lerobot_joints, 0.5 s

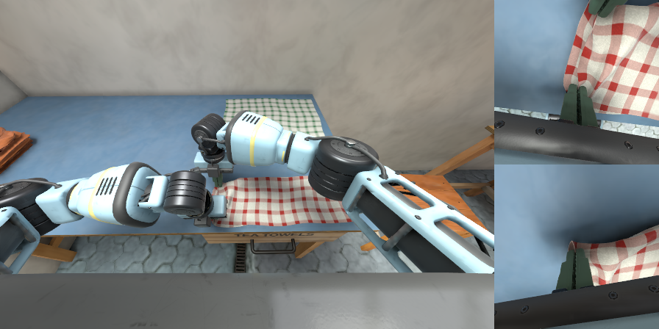R joints 102 -8 -88 59 -97 88 67, 492 98 819, -14 1 -99, 0 -100 -1, 2. L joints 88 36 -84 129 55 -91 91, 378 100 817, 17 -8 -98, 0 -100 8, 3. Torso joints 406. Base. Head 0 52. Camera 188 0 1305, 62 0 -78, 0 -100 0
{"right_j1.pos": 101.9, "right_j2.pos": -8.2, "right_j3.pos": -88.5, "right_j4.pos": 58.9, "right_j5.pos": -96.6, "right_j6.pos": 88.4, "right_j7.pos": 66.9, "right_grip.pos": 2, "left_j1.pos": 88.4, "left_j2.pos": 36.1, "left_j3.pos": -84.1, "left_j4.pos": 129.0, "left_j5.pos": 55.3, "left_j6.pos": -91.0, "left_j7.pos": 90.6, "left_grip.pos": 2, "t1.pos": 406.0, "forward.pos": 0.0, "left.pos": 0.0, "turn_left.pos": 0.0, "pan.pos": -0.1, "tilt.pos": 51.7}

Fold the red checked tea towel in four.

{"right_j1.pos": 103.3, "right_j2.pos": -6.3, "right_j3.pos": -82.4, "right_j4.pos": 62.9, "right_j5.pos": -93.8, "right_j6.pos": 84.9, "right_j7.pos": 66.8, "right_grip.pos": 0, "left_j1.pos": 101.3, "left_j2.pos": 30.9, "left_j3.pos": -89.1, "left_j4.pos": 128.7, "left_j5.pos": 66.2, "left_j6.pos": -104.6, "left_j7.pos": 95.7, "left_grip.pos": 5, "t1.pos": 405.2, "forward.pos": -0.2, "left.pos": -0.2, "turn_left.pos": 0.0, "pan.pos": -0.2, "tilt.pos": 51.6}
